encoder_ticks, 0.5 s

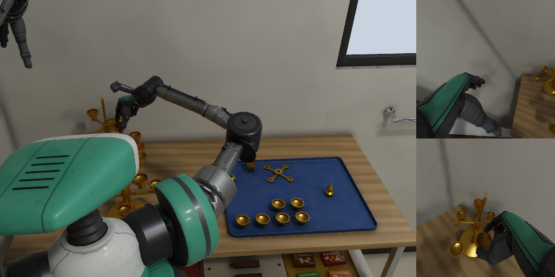R joints 121 65 -102 93 92 -53 45, 629 -276 210, 6 39 -92, 99 -14 1, 23, tips 16 21 124, 15 72 125, 7 45 62, -10 43 56, -22 41 51. L joints 156 -3 -81 41 83 -113 54, 478 -4 586, 11 3 -99, -95 -28 -12, 96, tips 15 12 123, 21 -106 124, 4 -106 125, -13 -107 122, -28 -104 102. Torso joints 188. Base. Camera -484 89 967, 68 -44 -58, -54 -84 1
3427,2788,887,3102,3096,1446,2559,23,16,21,124,15,72,125,7,45,62,-10,43,56,-22,41,51,3823,2017,1127,2517,2995,766,2667,96,15,12,123,21,-106,124,4,-106,125,-13,-107,122,-28,-104,102,188,0,0,2048

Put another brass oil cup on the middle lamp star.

3424,2790,886,3105,3093,1449,2560,29,16,15,124,15,78,125,7,45,63,-10,43,56,-21,41,52,3824,2017,1127,2517,2995,766,2667,96,15,12,123,21,-106,124,4,-106,125,-13,-107,122,-28,-104,102,188,0,0,2048
